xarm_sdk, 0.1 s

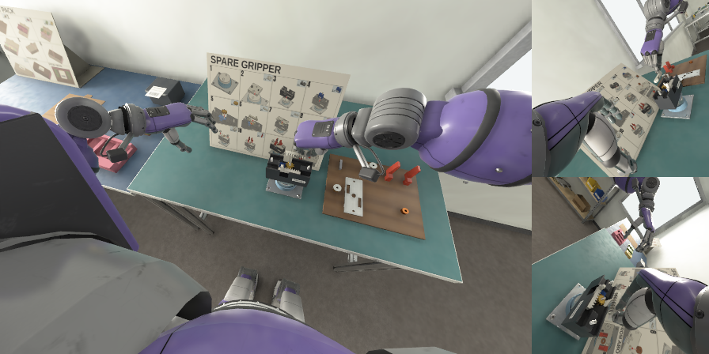R 390 -12 1018, 32 0 -95, 5 100 2, 0, tips 15 39 124, 16 56 125, 7 45 63, -10 43 56. L 355 275 1027, 26 -23 -94, -71 61 -34, 74, tips 15 -2 125, 21 -91 126, 4 -92 125, -13 -92 122. Base. Head 15 61. Camera 85 17 1402, 47 12 -88, 26 -97 0
right.set_servo_cartesian([390.1, -11.9, 1018.1, 178.8, 18.9, 176.6])
right.set_gripper_position(0)
right.move_thumb(15.2, 38.8, 124.1)
right.move_index(16.0, 56.4, 125.3)
right.move_middle(6.7, 44.6, 63.0)
right.move_ring(-9.8, 42.6, 56.3)
left.set_servo_cartesian([355.4, 274.8, 1026.7, -159.8, -0.1, -130.7])
left.set_gripper_position(658)
left.move_thumb(14.7, -2.1, 124.6)
left.move_index(21.4, -91.3, 125.8)
left.move_middle(3.5, -91.5, 125.3)
left.move_ring(-12.6, -92.3, 121.8)
base.move(0.0, 0.0, 0.0)
head.move(15.0, 61.0)

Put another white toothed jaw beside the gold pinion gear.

right.set_servo_cartesian([393.3, 2.8, 998.9, 178.6, 18.8, 178.5])
right.move_thumb(16.3, 51.3, 119.6)
right.move_index(18.1, 44.0, 120.7)
right.move_middle(6.4, 44.5, 63.6)
right.move_ring(-9.8, 42.6, 56.2)
left.set_servo_cartesian([355.0, 274.3, 1026.6, -159.8, -0.1, -130.7])
left.set_gripper_position(655)
left.move_thumb(15.5, -1.8, 124.7)
left.move_index(20.9, -91.8, 125.8)
left.move_middle(3.5, -91.8, 125.2)
left.move_ring(-12.6, -92.2, 121.8)
base.move(0.0, -0.1, 0.0)
